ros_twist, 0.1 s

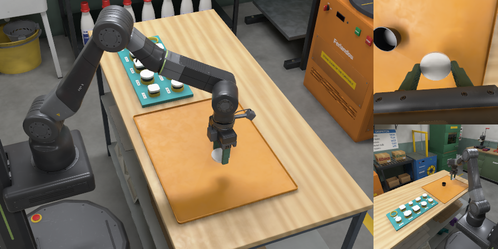R 557 -302 919, 0 0 -100, 0 -100 0, 58. Base. Camera 68 -1273 2015, 27 69 -67, 94 -35 1

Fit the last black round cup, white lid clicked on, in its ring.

twist: {linear: {x: 0.099, y: 0.213, z: -0.002}, angular: {x: 0.00, y: 0.00, z: 0.00}}
gripper: {position: 0.048}
cmd_vel: {linear: {x: 0.000, y: 0.000}, angular: {z: 0.00}}
